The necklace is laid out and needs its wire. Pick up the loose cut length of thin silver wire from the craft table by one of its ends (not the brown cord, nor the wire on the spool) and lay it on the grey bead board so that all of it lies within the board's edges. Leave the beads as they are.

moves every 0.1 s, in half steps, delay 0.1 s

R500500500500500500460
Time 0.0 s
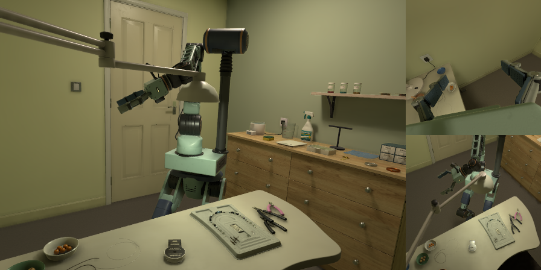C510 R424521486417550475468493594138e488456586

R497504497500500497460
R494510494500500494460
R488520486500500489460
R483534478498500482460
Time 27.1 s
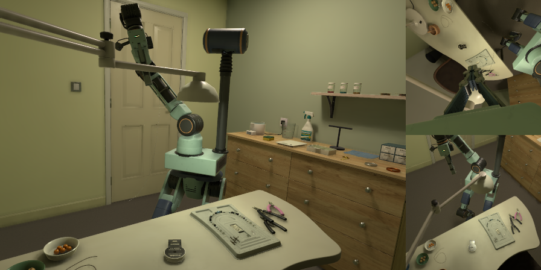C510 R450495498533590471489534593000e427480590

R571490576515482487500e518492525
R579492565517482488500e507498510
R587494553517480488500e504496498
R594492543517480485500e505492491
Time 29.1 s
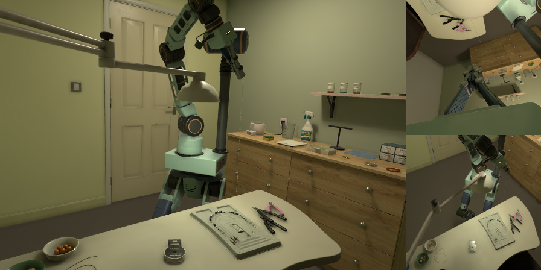C510 R534483493555579529450503587000e464461548

R512496479
R508496486500500500500
R504498493
R503500494
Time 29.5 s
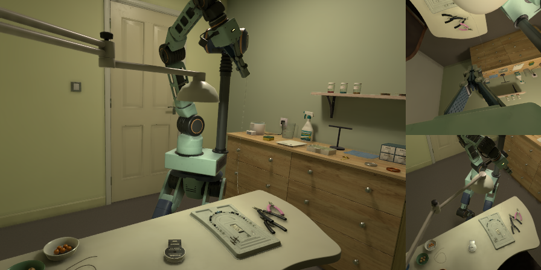C510 R537483490554579529450503586000e465463543

hold
R501498499
hold
R500500500
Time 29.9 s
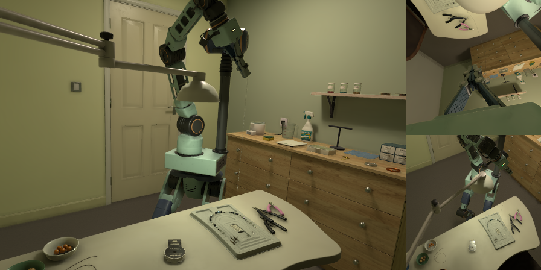C510 R537483489555579529450503586000e465463542

hold
hold
hold
hold
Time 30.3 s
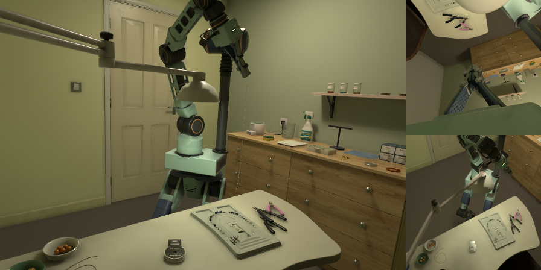C510 R537483489555579529450503586000e465463542

R503504497
R504510493500502503500e511496503
R505514489499504504500e521492507
R508518486499506507500e527492509
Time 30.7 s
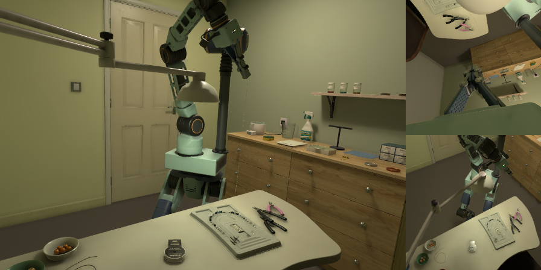C510 R537484488554579528451503587000e466463542

R508522483499508507500e533490509
R509522481497508509500e536488512
R508518483499510510500e537490511
R507516484499512510500e538490512
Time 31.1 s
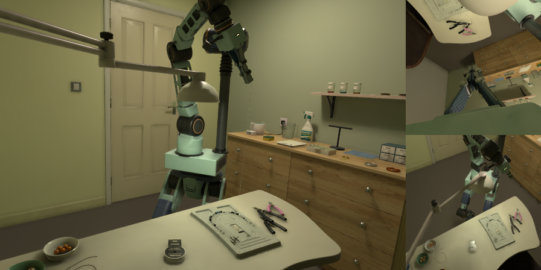C510 R540489484550583524457500590000e474460545

R505514486499512510500e537492513
R504510487497512511500e537494511
R503506489499512513500e534494508
R500500492500512511500e530496506
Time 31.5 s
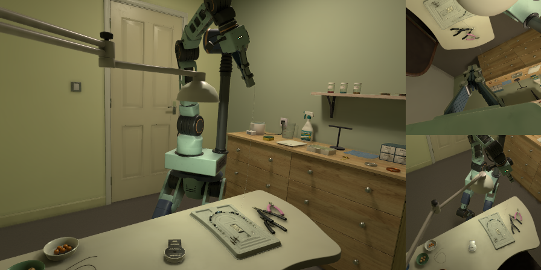C510 R541492481545587519465498594000e482459547

R498496493499512510500
R497492494499512510500e523498505
R496490496499512510500e526498502
R497488500500510508500e520500500
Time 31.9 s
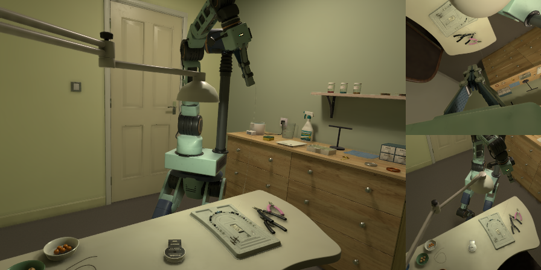C510 R540490480540591515474496596000e487458548

R493488499502508507500e514500497
R493488499502506507500e511500497
R497490500500504506500e510500498
R499494501500504503500e507502498
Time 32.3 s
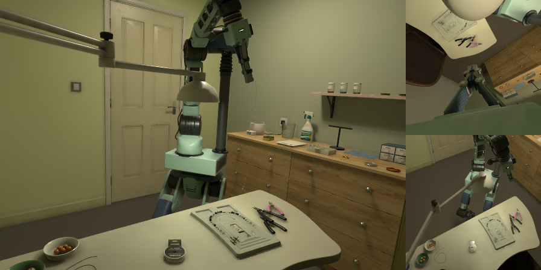C510 R539488480536592513479494598000e490458547

Re503502500
hold
hold
hold
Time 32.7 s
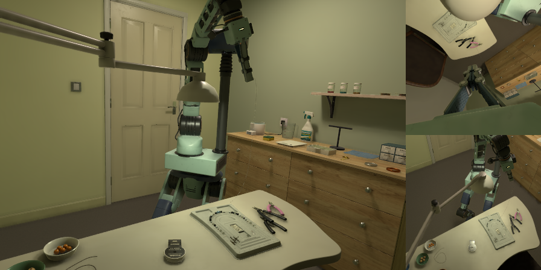C510 R539487480536593513480494598000e490459547

hold
hold
hold
hold
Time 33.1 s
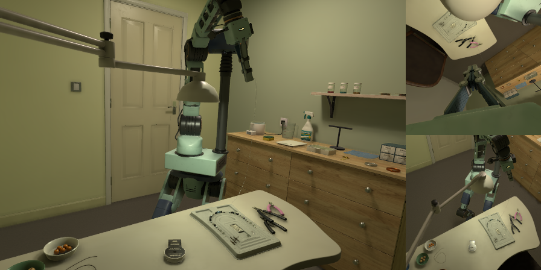C510 R539487480536593513480494598000e490459547

hold
hold
hold
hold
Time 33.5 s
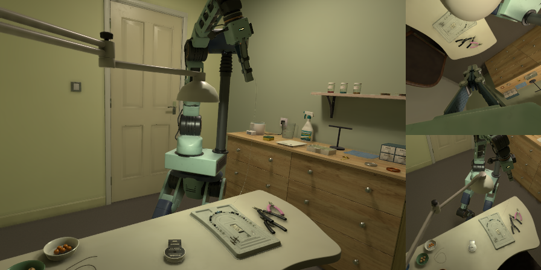C510 R539487480536593513480494598000e490459547

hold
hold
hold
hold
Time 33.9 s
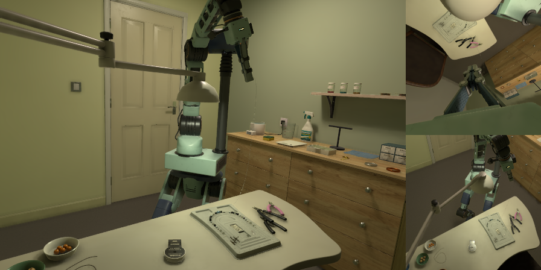C510 R539487480536593513480494598000e490459547

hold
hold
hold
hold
